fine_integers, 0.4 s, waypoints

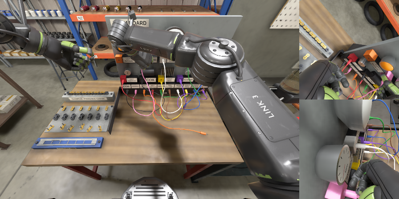R 636 48 262, 64 26 -72, -1 -94 -34, 11, tips 18 29 106, 18 66 107, 7 43 74, -10 40 68, -22 40 58. L 490 202 356, 25 -90 -34, -56 -43 71, 11, tips 17 -28 106, 17 -65 108, 6 -43 74, -10 -40 67, -21 -39 59. Base. Head 0 47. Camera 102 3 547, 68 0 -73, 0 -100 0
63555,4754,26219,-26388,1780,-9577,1100,1768,2851,10620,1765,6553,10748,651,4348,7398,-980,3958,6751,-2152,3962,5765,49013,20240,35571,19300,-4297,6541,1117,1747,-2820,10644,1738,-6540,10803,632,-4336,7383,-980,-3975,6662,-2148,-3898,5934,0,0,0,-3,8215

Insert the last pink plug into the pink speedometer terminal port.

60703,4423,27096,-26385,1773,-9589,1077,1766,2816,10607,1756,6563,10749,552,4339,7538,-988,3996,6902,-2141,3960,5878,49091,20256,35536,19304,-4292,6534,1124,1678,-2774,10652,1763,-6552,10792,628,-4355,7358,-983,-3977,6663,-2116,-3909,5913,-9,-4,1,19,8215
